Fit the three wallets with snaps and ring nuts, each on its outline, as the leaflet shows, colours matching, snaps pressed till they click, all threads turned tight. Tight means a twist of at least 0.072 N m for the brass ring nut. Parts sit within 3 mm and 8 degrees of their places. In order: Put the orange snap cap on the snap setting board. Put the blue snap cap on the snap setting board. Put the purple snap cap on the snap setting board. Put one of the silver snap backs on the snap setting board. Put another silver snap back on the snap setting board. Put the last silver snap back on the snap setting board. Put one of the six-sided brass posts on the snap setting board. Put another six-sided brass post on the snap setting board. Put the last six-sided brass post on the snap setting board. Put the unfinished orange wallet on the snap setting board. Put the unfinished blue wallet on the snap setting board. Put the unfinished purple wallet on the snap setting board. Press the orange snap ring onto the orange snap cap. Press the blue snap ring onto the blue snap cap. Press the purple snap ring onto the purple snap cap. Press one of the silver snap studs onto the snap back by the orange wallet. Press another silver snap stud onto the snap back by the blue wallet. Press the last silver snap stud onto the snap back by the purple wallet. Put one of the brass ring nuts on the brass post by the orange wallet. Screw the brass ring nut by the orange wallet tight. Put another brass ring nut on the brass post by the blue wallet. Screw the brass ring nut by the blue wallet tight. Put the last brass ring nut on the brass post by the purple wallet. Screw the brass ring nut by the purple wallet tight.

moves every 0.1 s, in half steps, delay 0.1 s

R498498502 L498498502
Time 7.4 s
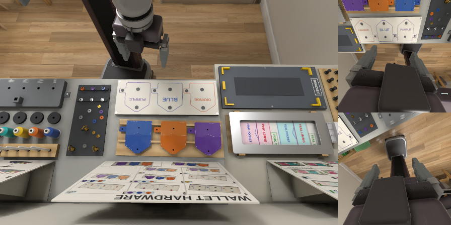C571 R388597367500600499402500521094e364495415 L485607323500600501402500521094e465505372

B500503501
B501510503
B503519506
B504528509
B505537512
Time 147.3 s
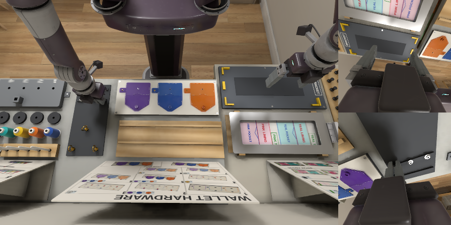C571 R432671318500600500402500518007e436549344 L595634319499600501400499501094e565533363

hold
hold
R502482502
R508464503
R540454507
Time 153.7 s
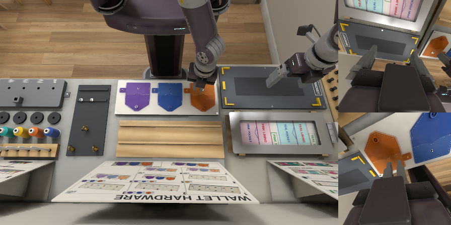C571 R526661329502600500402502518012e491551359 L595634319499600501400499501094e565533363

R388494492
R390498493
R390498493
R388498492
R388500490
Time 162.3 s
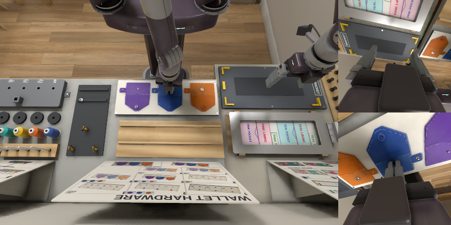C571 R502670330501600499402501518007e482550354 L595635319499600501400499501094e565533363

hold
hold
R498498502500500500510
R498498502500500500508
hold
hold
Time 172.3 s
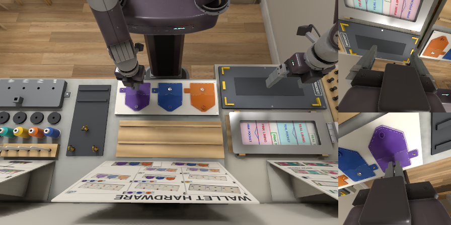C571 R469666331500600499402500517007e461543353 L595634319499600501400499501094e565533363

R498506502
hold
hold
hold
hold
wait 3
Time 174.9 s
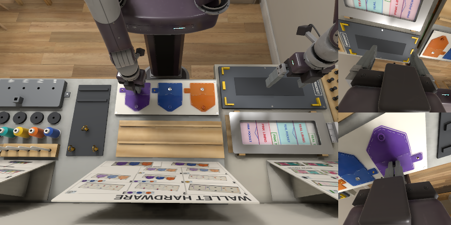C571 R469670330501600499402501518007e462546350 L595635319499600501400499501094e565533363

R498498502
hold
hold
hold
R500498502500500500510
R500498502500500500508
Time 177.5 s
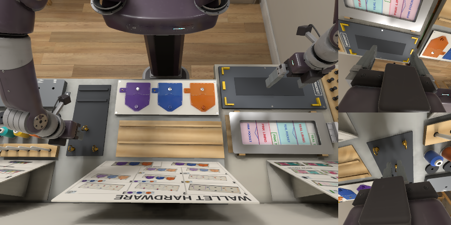C571 R416660276501600500400501502015e429563331 L595634319500600501400500501094e565533363

R454504454
R474514476496500502500
R491514491
R498506500
hold
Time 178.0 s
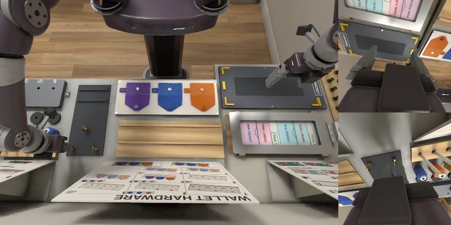C571 R410662269500600498400500501015e426570328 L595634319500600501400500501094e565533363

R500500502
hold
hold
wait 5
R502502504502496500496
R503506506502494498500
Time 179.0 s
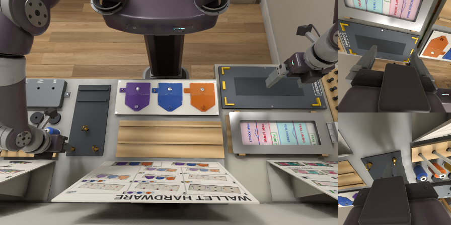C571 R410662270499600498400499501015e426570328 L595634319500600501400500501094e565533363

R502512504
R500518504500498500500
R500518502
R500514502
R500508502
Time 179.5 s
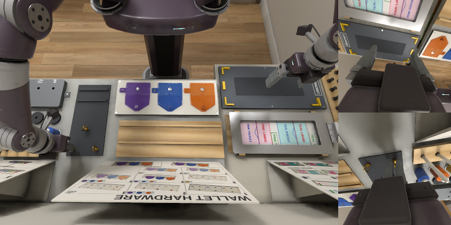C571 R410667270500600499400500498011e426573327 L595634319500600501400500501094e565533363

hold
hold
R500498502500500500489
hold
hold
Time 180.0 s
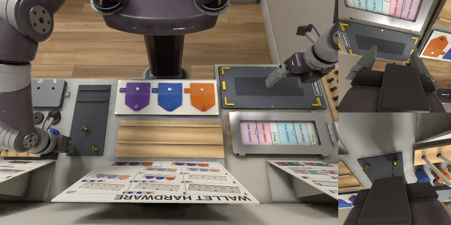C571 R410667270500600499400500498003e426574327 L595634319500600501400500501094e565533363

hold
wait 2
R502482502
R508462505500498500500
R531448519500488500500
R557446535500472500500
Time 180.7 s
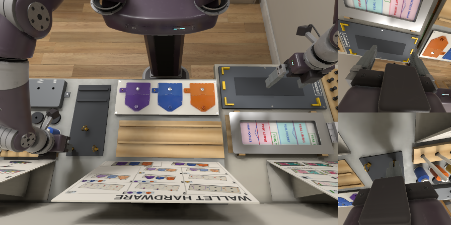C571 R413661271500600499400500494003e428567329 L595634319500600501400500501094e565533363

R578460547502452500500
R592478552502436498500
R596490554502430498500
R596496556502428498500
R596498556502426498500
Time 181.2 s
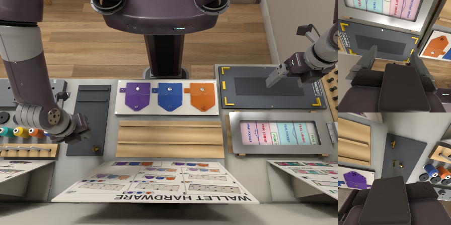C571 R434655283499600499415499448003e441552337 L595634319499600501400499501094e565533363

R596498556500428498500
R596498554500428498500
R596498554500426498500
R598500555500426498500
R596500554500428498500
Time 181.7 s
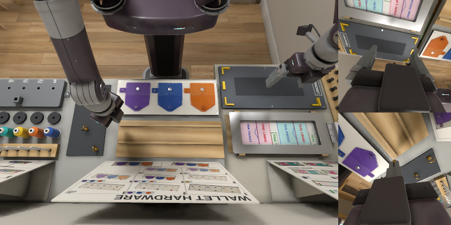C571 R460655297500600499467499406003e455546344 L595634319499600501400499501094e565533363

R596500556502428498500
R597498557502426498500
R597498557500426498500
R596498554500428498500
R596498554500428498500
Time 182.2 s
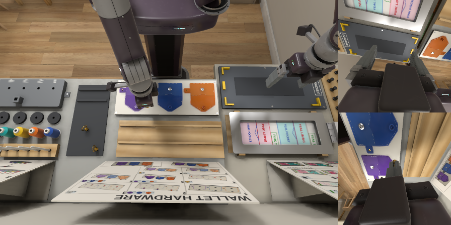C571 R486655312500600499533499406003e470543352 L595634319499600501400499501094e565533363

R596500554500426498500
R596500554500426498500
R596500554500430498500
R588510550500444498500
R573520542502462498500
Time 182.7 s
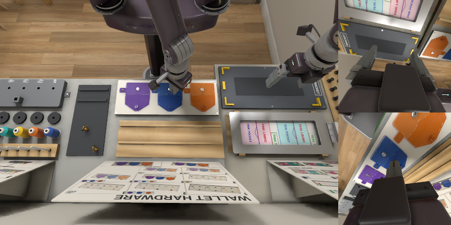C571 R512656326500600499584499445003e484545360 L595634319500600501400499501094e565533363

R542528526502482498500
R515530511500494498500
R502520504
hold
hold
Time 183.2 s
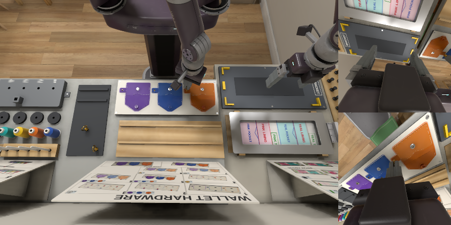C571 R520662331501600500590499456003e489549360 L595634319500600501400499501094e565533363

hold
hold
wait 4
R498502500
R498506500
R498506500
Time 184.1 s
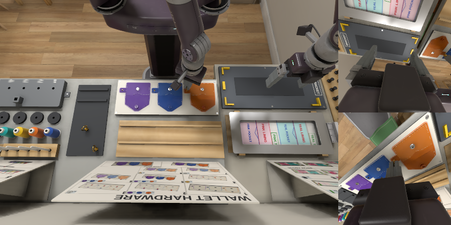C571 R520663331501600500590499456003e489550359 L595634319499600501400499501094e565533363

R498504500
R498504502
R498504502
R500504502
R500504502
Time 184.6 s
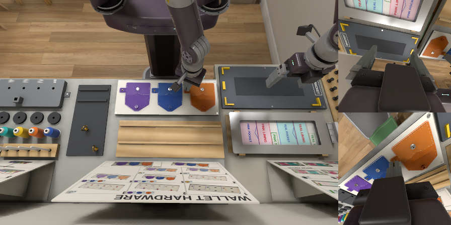C571 R520664330501600500590499456003e490551359 L595634319499600501400499501094e565533363

hold
R498500502
hold
hold
R498500502498544500500
R498500502498588500500
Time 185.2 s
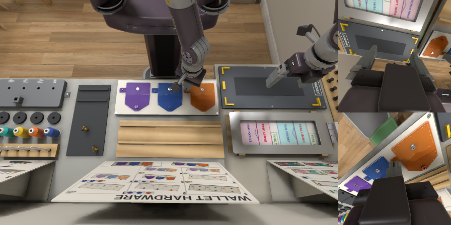C571 R520664331501600499584499445003e490551359 L595634319499600501400499501094e565533363

R498500502500604498500
R498500502500606498500
R498500500500606500500
R498500500502606500500
R498500502500604500500
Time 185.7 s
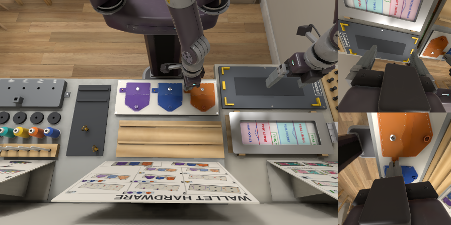C571 R520664330501600499500499400003e490551359 L595634319499600501400499501094e565533363

R498500502500604500500
R498500502500606498500
R498500500500606498500
R498500500500604500500
R498500502500604500500
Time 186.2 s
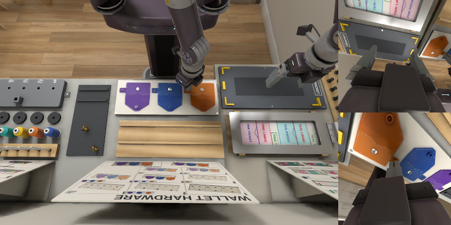C571 R520664330501600500417500445003e490551359 L595634319499600501400499501094e565533363

R498500502500606500500
R498500502500606498500
R498500502500606498500
R498500502500604500500
R498500502500604500500
